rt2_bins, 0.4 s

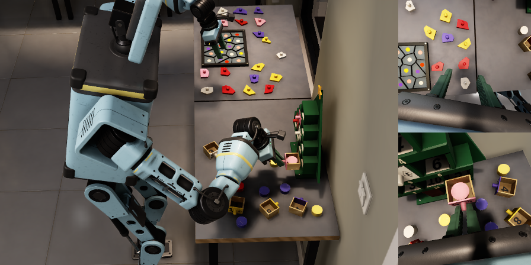R 532 -89 110, 57 0 -82, 0 -100 0, 10. L 347 398 202, 33 -9 -94, -25 -97 0, 51. Base. Camera 283 -1342 1639, -1 67 -74, 100 -1 -3

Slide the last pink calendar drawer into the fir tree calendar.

0 134 129 129 129 130 128 238 128 128 128 128 128 128 137 128 128 128
